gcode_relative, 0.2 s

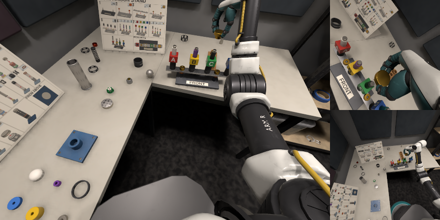R 614 -434 277, 0 0 -100, 100 6 0, 34, tips 15 21 124, 23 70 126, 6 70 125, -10 43 56, -22 42 51. Base. Head -18 48. Camera 122 -28 542, 55 -20 -81, -31 -95 3

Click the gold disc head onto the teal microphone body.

G91 G1 X-14.0 Y-31.9 Z-7.3 A0.0 B0.0 C-7.9 S18.7
